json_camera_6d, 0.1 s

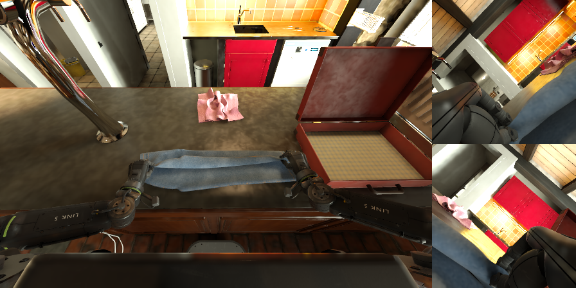R 277 55 597, -9 -6 99, -10 -99 -6, 0, tips 14 27 103, 18 40 105, 3 40 106, -11 38 102, -23 40 92. L -257 85 575, -2 -6 100, 2 100 6, 0, tips 15 -29 103, 18 -41 105, 4 -37 105, -11 -39 103, -23 -40 92. Base. Head 0 52. Camera 550, 0 -62 -79
{"right": {"position": [0.277, 0.055, 0.597], "rotation": [-0.992, 0.100, -0.081, -0.095, -0.993, -0.063], "gripper": 0.000, "thumb": [0.014, 0.027, 0.103], "index": [0.018, 0.040, 0.105], "middle": [0.003, 0.040, 0.106], "ring": [-0.011, 0.038, 0.102], "little": [-0.023, 0.040, 0.092]}, "left": {"position": [-0.257, 0.085, 0.575], "rotation": [1.000, -0.023, 0.015, 0.022, 0.998, 0.057], "gripper": 0.000, "thumb": [0.015, -0.029, 0.103], "index": [0.018, -0.041, 0.105], "middle": [0.004, -0.037, 0.105], "ring": [-0.011, -0.039, 0.103], "little": [-0.023, -0.040, 0.092]}, "base": [0.000, 0.000, 0.000], "head": [0.001, 0.906]}

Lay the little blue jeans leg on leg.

{"right": {"position": [0.279, 0.078, 0.591], "rotation": [-0.992, 0.103, -0.076, -0.100, -0.994, -0.043], "gripper": 0.000, "thumb": [0.019, 0.067, 0.079], "index": [0.014, 0.016, 0.090], "middle": [0.005, 0.025, 0.097], "ring": [-0.010, 0.038, 0.102], "little": [-0.023, 0.040, 0.092]}, "left": {"position": [-0.255, 0.100, 0.574], "rotation": [1.000, -0.009, 0.005, 0.009, 0.999, 0.038], "gripper": 0.000, "thumb": [0.019, -0.066, 0.080], "index": [0.014, -0.016, 0.090], "middle": [0.005, -0.027, 0.098], "ring": [-0.010, -0.039, 0.103], "little": [-0.023, -0.040, 0.092]}, "base": [0.000, 0.000, 0.000], "head": [0.001, 0.906]}
